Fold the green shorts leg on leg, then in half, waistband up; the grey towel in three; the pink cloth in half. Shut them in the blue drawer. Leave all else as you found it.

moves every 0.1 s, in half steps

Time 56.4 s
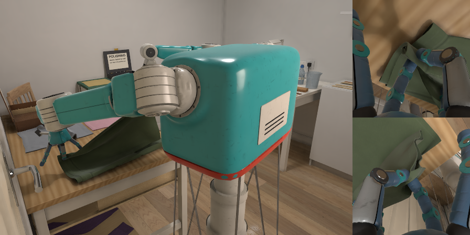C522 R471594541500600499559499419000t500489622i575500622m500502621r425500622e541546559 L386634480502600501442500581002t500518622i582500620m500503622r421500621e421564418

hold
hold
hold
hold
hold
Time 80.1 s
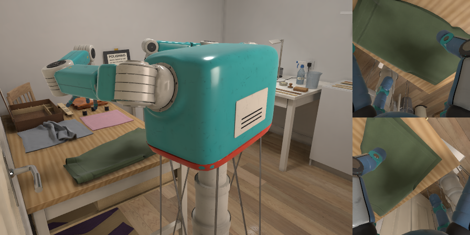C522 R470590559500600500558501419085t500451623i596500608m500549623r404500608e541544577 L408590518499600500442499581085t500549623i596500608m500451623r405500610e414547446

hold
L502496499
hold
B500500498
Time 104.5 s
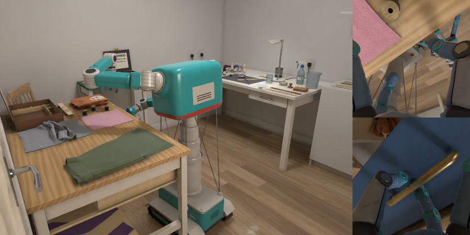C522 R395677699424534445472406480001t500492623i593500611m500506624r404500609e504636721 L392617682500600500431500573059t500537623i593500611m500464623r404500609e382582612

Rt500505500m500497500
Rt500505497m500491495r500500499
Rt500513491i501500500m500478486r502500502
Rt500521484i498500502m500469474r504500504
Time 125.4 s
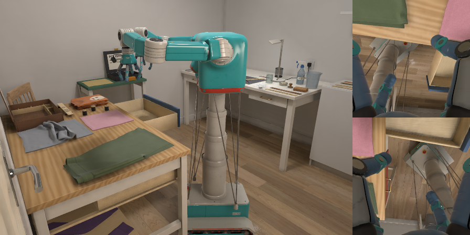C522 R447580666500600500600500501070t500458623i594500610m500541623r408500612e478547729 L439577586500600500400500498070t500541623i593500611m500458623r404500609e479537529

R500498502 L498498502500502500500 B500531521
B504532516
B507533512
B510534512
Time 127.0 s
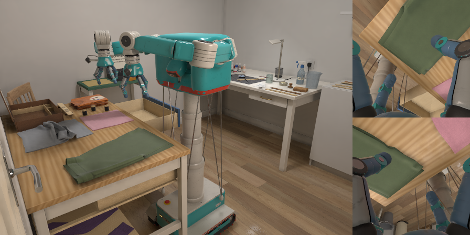C522 R412580578500600500576500565070t500458623i594500610m500541623r408500612e396547646 L457578512500600500424500435070t500541623i593500611m500458623r404500609e526537494

B518561534
B516563526
B514565517
B513567507
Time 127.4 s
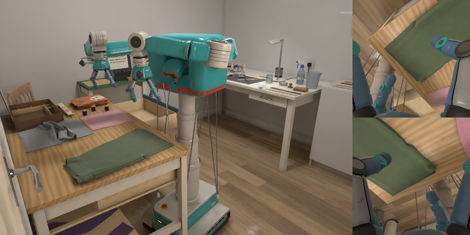C522 R413580558500600501566499575070t500458623i594500610m500541623r408500612e387547622 L467578499500600500434500424070t500541623i593500611m500458623r404500609e539537492

L502496503 B511568497
R501498504
hold
hold
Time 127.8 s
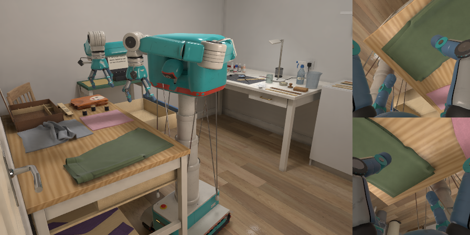C522 R410580562500600500569500572070t500458623i594500610m500541623r408500612e386547625 L462578500500600500431500428070t500541623i593500611m500458623r404500609e533537489

hold
R506496495
hold
hold
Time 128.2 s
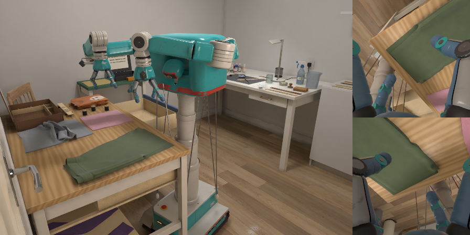C522 R414580554500600500564500577070t500458623i594500610m500541623r408500612e385547617 L470578496500600500437500423070t500541623i593500611m500458623r404500609e541537491

hold
L500494507
hold
R504500499 L503500500 B501500502
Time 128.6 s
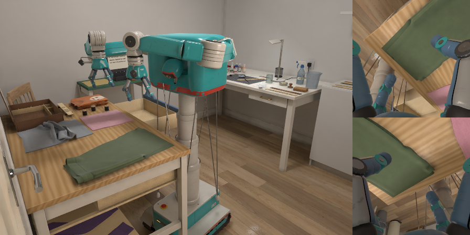C522 R411580560500600500568500573070t500458623i594500610m500541623r408500612e386547626 L464577500500600500432500427070t500541623i593500611m500458623r404500609e533537490

R505518486e502498496 L495522496
R505538484500500500500e504498492 L482544499500500500500
R501552484e502492493 L469560508500504500500
R501566474500502500500e506502488 L466574501
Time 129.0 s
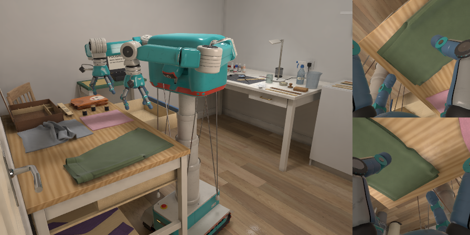C522 R411590557500600501569500573070t500458623i594500610m500541623r408500612e387546624 L458588500501600500431501428070t500541623i593500611m500458623r404500609e531541491

R506572468 L470582500
R512578466 L476584501
R511584466 L478588502
R509588465 L480592500
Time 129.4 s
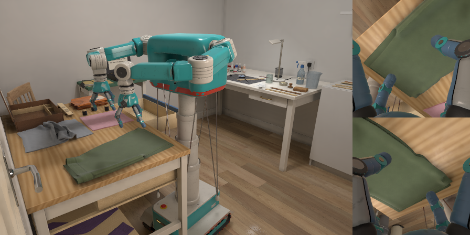C522 R412605550500600501570499572070t500458623i594500610m500541623r408500612e391553619 L452605500501600500431501428070t500541623i593500611m500458623r404500609e524551493

R508590468 L483592501
R506588475e528556481 L485588504
R507586482 L488582504500500503500
R506582485 L491578505
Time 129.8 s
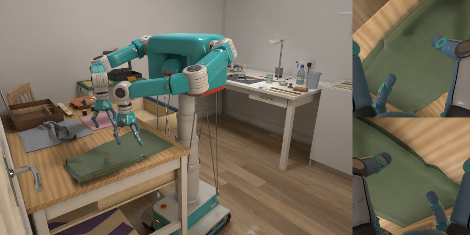C522 R413627544500600501570499572070t500458623i594500610m500541623r408500612e396565615 L448627500500600500431500428070t500541623i593500611m500458623r404500609e520561497

R503576488 L494572505
R503570490 L494562505
R504560495 L496552505
R502548496 L498542504
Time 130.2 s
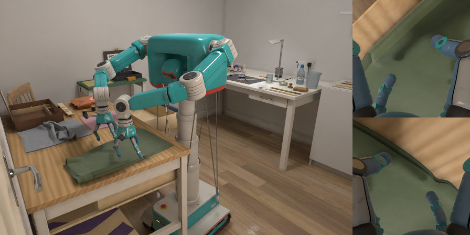C522 R414642542500600501570500572070t500458623i594500610m500541623r408500612e402572612 L447641500500600500431500428070t500541623i593500611m500458623r404500609e517568501

R502528499 L500524503
hold
hold
hold
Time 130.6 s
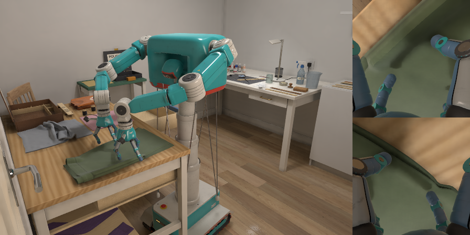C522 R414645542500600500570500572070t500458623i594500610m500541623r408500612e403574612 L447643500500600500431500428070t500541623i593500611m500458623r404500609e517570502

R507498492498498501500 L508500497500498500500
R512500486500496500500 L515504493500496500500
R515502483500494500500 L517506492500496500500
R512502486500494500500 L515510493500494500500
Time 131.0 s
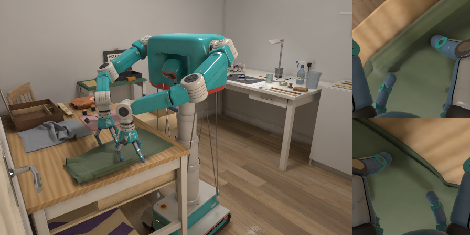C522 R416645539500600500567500574070t500458623i594500610m500541623r408500612e406574609 L449644499500600500433500426070t500541623i593500611m500458623r404500609e519571501

R507506492 L509512498
R502510499 L503514500
R501514502 L501516502
R501514502 L501516502
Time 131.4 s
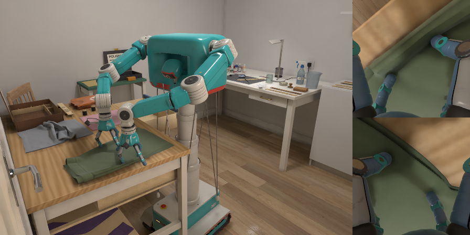C522 R416648538500600500567500575070t500458623i594500610m500541623r408500612e408575608 L450647499500600500434500425070t500541623i593500611m500458623r404500609e519573502

hold
hold
R500500500 Lm500501501
hold
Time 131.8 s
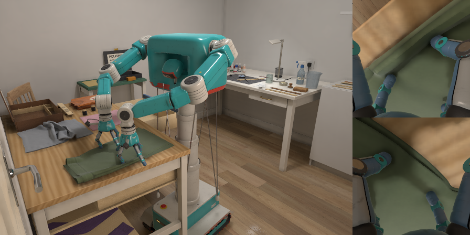C522 R416649538500600500567500575070t500458623i594500610m500541623r408500612e408576608 L450648498500600500434500425070t500541623i593500611m500458622r404500609e519573502

Rt500504500i502500498m500496500 Lt500496500m500504501
R500502500t500505500m500495500 Lt500495500m500505501
R500504500 L502506503
Rt500505500 Lt500495500
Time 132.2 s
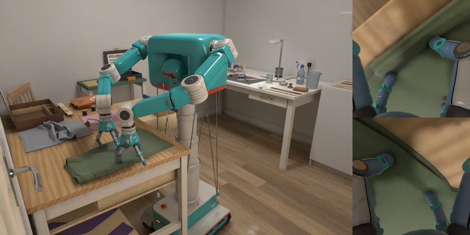C522 R417649538500600500567500575065t500461623i594500611m500539623r408500612e408576607 L450647499500600500433500425066t500539623i593500611m500459623r404500609e519573502

Rt500505500m500496501 Lt500495500m500505500
Rt500505500 L503506500t500495500
Rt500505500m500495501 Lt500495500
Rt500505500m500495500 Lt500495500m500505500
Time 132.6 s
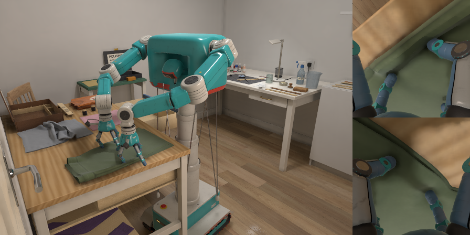C522 R417649538500600500566500575061t500465623i593500611m500539623r408500612e408576607 L450647499500600500433500425062t500536623i594500611m500460623r404500609e519573502

Rt500505500m500499500 Lt500495500
Rt500506500 Lt500495500
Rt500506500 Lt500495500m500500501
Rt500506500 Lt500495500
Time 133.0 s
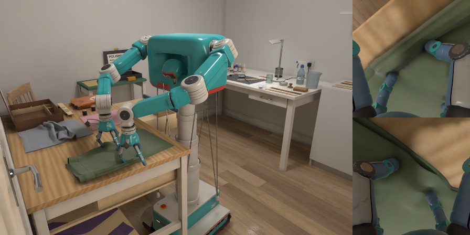C522 R416649538500600500566500575056t500470624i593500611m500539623r408500612e408576607 L450647499499600500434500425058t500532623i594500611m500461623r404500609e519573502

Rt500506499m500499500 Lt500494500
R500504503500500500500t500506499m500499500 Lt500494500
Rt500506499m500500501 Lt500494500
Rt500505500 L502506503t500494499
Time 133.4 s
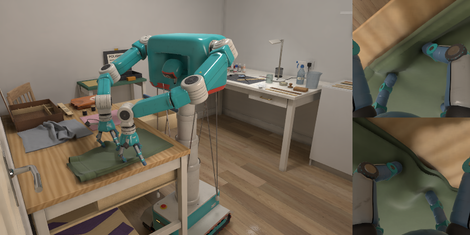C522 R416649538500600500566500575052t500475623i593500611m500540623r408500612e408576607 L449647498499600500434500425055t500528624i594500611m500460623r404500609e519573502

R500504503t500505500 Lt500494499
Rt500505500 Lt500494500
Rt500505500 Lt500495500
Rt500505500 Lt500495500
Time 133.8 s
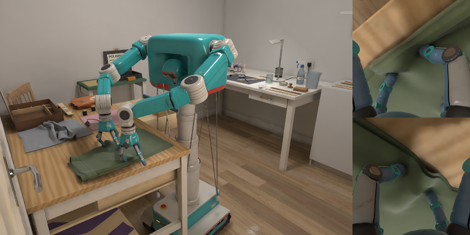C522 R416649538500600500566500575047t500480623i594500611m500540623r408500612e408576607 L449647498500600500434500425050t500523624i594500611m500460623r404500609e519573502

Rt500505500 Lt500494500
Rt500506500 Lt500494500
Rt500506500 Lt500498499m500501500
Rt500506500 Lt500492496i501500499m500512498r501500500
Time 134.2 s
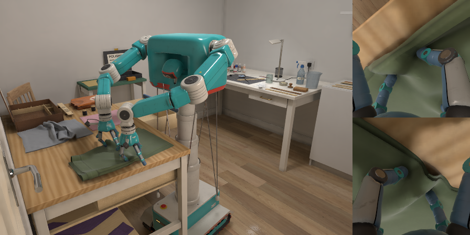C522 R416649538500600500566500575041t500485624i594500611m500540623r408500612e408576607 L449647498499600500434500425046t500519623i594500611m500460623r404500609e519573502

Rt500506500 Lt500484491i499500501m500526492r503500502
Rt500507499 Lt500477486i497500503m500537485r505500504
Rt500506499 Lt500480487i495500504m500534484r505500504
Rt500506500 Lt500486492i494500504m500523489r504500503
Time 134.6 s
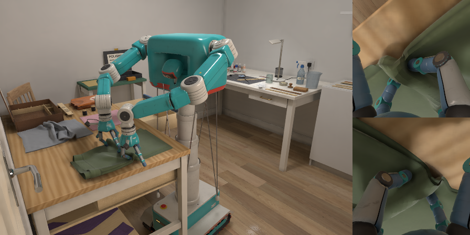C522 R416649538500600500566500575035t500492623i594500611m500540623r407500612e408576607 L450648499500600500434500425004t500502614i590500614m500485615r412500615e519573502

Rt500505500 Lt500489495i495500504m500517493r503500502
Rt500505500 Lt500488494i495500503m500517492
Rt500506500 Lt500486492i495500503m500519490r501500501
Rt500504498m500497499 Lt500484491i496500502m500521488
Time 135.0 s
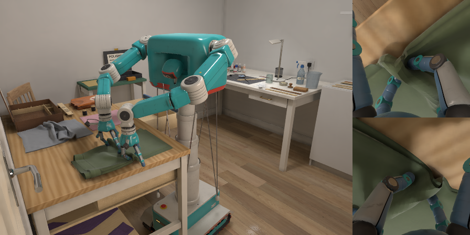C522 R416649538500600500566500575029t500498624i594500611m500540623r407500612e408576607 L449648499500600500434500425004t500501618i584500618m500484618r416500618e519573502

Rt500510493i501500499m500483496r498500498 Lt500483490i496500502m500523487
Rt500517487i498500501m500470490r501500500 Lt500483489i495500502m500524486
Rt500521482i496500503m500462483r503500502 Lt500483488i495500503m500525485
Rt500517486i495500504m500470485r504500503 Lt500483487i495500502m500526484
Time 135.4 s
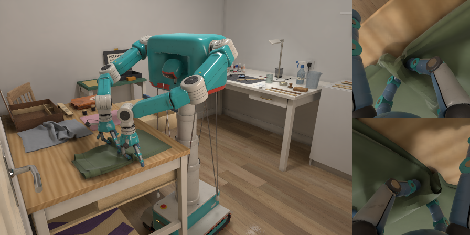C522 R417649538500600500566500575006t500508617i589500615m500526620r411500615e408576608 L449648499499600500434500425002t500499619i579500620m500483619r415500618e519573502

Rt500516488i496500503m500472486r503500502 Li496500502
Rm500473487r502500502
Ri498500501m500472487
Rt500516487m500471486r501500500
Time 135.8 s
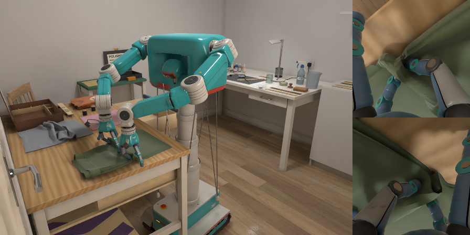C522 R417649538500600500566500575005t500508618i584500618m500527621r414500617e408576607 L449648499500600500434500425002t500499619i575500622m500483620r415500618e519573502

R500500503m500470485r501500501
R500498503t500516486r503500502
R500498503i503500498r505500503
R500498503r503500502
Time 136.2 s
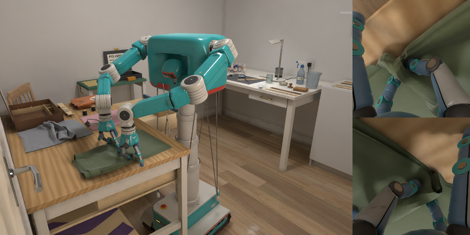C522 R417649538500600500566500575005t500509618i581500620m500527621r415500618e408576608 L449648499500600500434500425002t500499619i575500622m500483620r415500618e519573502

hold
Rr502500501
Rr501500500
hold
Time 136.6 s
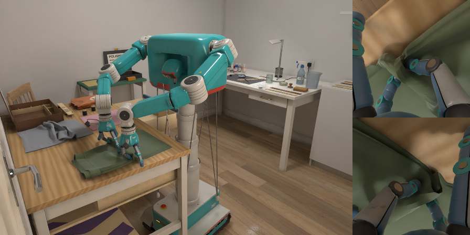C522 R417649538500600500566500575005t500509618i582500619m500527621r417500619e408576608 L449648499500600500434500425002t500499619i575500622m500483620r415500618e519573502

Rr502500501
Rr505500502
Rr505500503
Rr505500502
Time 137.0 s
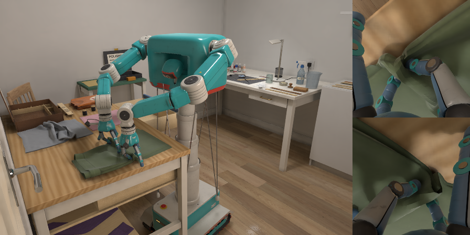C522 R417649538500600500566500575005t500509618i582500619m500527621r420500620e408576608 L449648499500600500434500425002t500499619i575500622m500483620r415500618e519573502

Rr505500502
Rr504500502
Rr504500502
R500494503 L504498502
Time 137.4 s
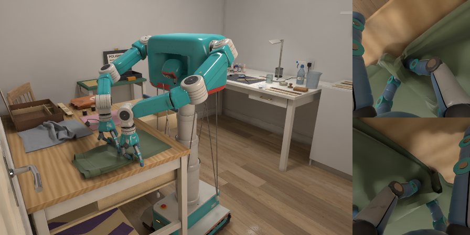C522 R417649538500600500566500575005t500509618i582500619m500527621r422500621e408576608 L449648499500600500434500425002t500499619i575500622m500483620r415500618e519573502

R500484503 L504490502
R500474503 L503478500
R500466503m500470484 L503466500
R501460502 L503460500t500483486
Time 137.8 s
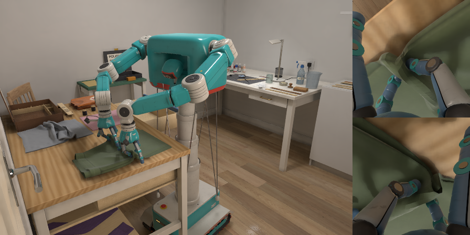C522 R416644538500600500566500575005t500509618i582500619m500527621r424500622e406574608 L450643499500600500434500425002t500499619i575500622m500483620r415500618e520571501

R501454502 L501454502
R501450502 L500450500
R501448502 L501448502
R500446503 L503446500
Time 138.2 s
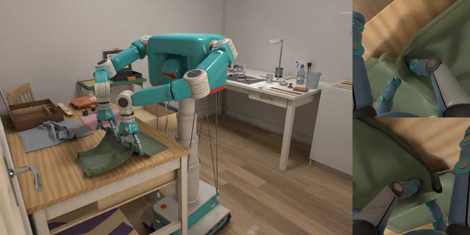C522 R416634538500600500566500575005t500509618i583500619m500527621r425500622e403570609 L450633499500600500434500425002t500499619i575500622m500483620r415500618e521566498

R501444502 L503444500
R501444502 L501444502
R501448502e488470501 L503446500
R501452502 L504452502
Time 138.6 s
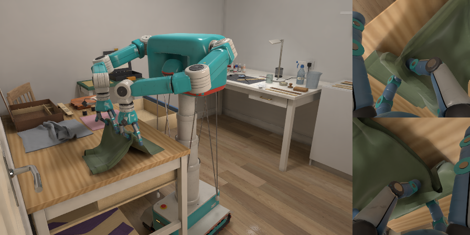C522 R416623538500600500567500575005t500509618i583500619m500527621r425500622e401564609 L450622499500600500434500425002t500499619i575500622m500483620r415500618e522560496

R501456502 L503458500
R501468502 L501470502
hold
hold
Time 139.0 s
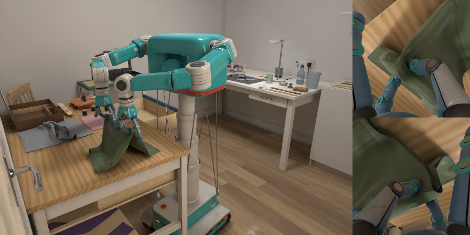C522 R416618538500600500566500575005t500509618i583500619m500527621r425500622e400561609 L450617499500600500434500425002t500499619i575500622m500483620r415500618e522557495

hold
hold
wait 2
R501478502 L503478500
R501460502 L503460500
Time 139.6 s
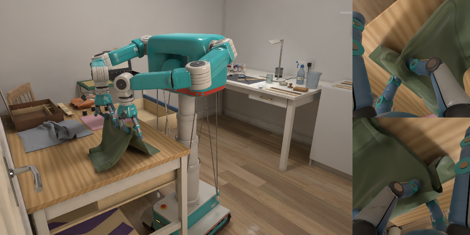C522 R416617538500600500566500575005t500509618i583500619m500527621r425500622e400560609 L450616499500600500434500425002t500499619i575500622m500483620r415500618e522556495

R500444503 L501444502
R502438503 L501438502
R502432503 L503432500
R502430503 L505432504
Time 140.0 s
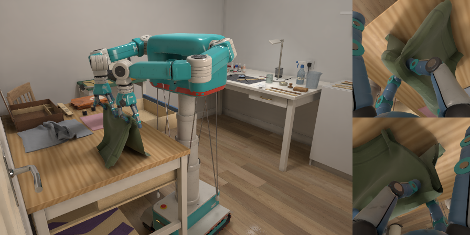C522 R416603538500600500567500575005t500509618i583500619m500527621r425500622e398554608 L450602499499600500434500425002t500499619i575500622m500483620r415500618e523550493

R506430505 L511432507
R512432509 L519432511
R515436509 L525436516499500498500
R517442509 L526442518
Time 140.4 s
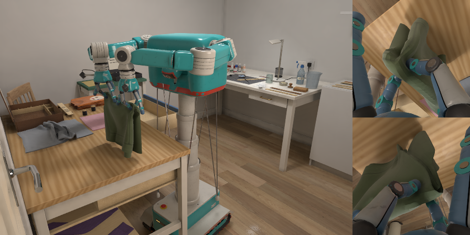C522 R418591539500600500566500575005t500509618i583500619m500527621r425500622e398547608 L453590501500600500434500425002t500499619i575500622m500483620r415500618e525543492

R517450509 L525450519
R515460509 L523460517
R509476505 L514476512
hold
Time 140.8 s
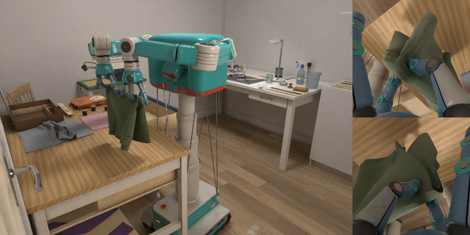C522 R421583540500600500566500575005t500509618i583500619m500527621r425500622e398544608 L458582504500600500434500425002t500499619i575500622m500483620r415500618e528539491

R501496502 L501496502
hold
R502496503
hold
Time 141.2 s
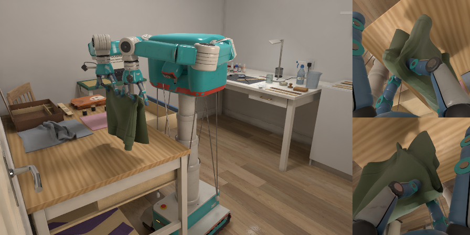C522 R421583540500600500566500575005t500509618i583500619m500527621r425500622e398544608 L458582504500600500434500425002t500499619i575500622m500483620r415500618e528539491

hold
hold
hold
hold
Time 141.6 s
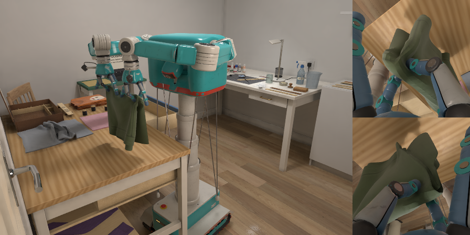C522 R421583540500600500566500575005t500509618i583500619m500527621r425500622e398544608 L458582504500600500434500425002t500499619i575500622m500483620r415500618e528539491

hold
hold
hold
hold
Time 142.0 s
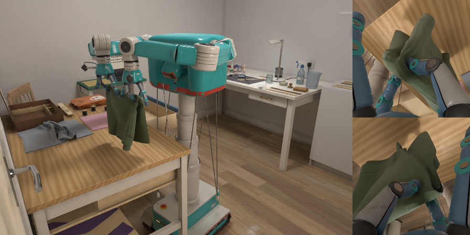C522 R421583540500600500566500575005t500509618i583500619m500527621r425500622e398544608 L458582504500600500434500425002t500499619i575500622m500483620r415500618e528539491

B495500500
B485500500
B473500500
B461500500
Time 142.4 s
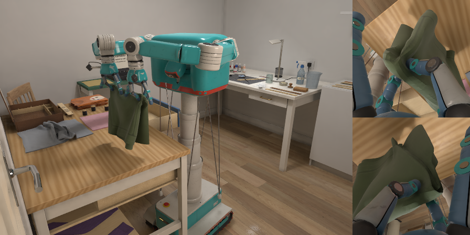C522 R425583545500600501566499575005t500509618i583500619m500527621r425500622e402544612 L461583508500600500434500425002t500499619i575500622m500483620r415500618e532539495

B450500499
B443500499
B439500499
B437500498
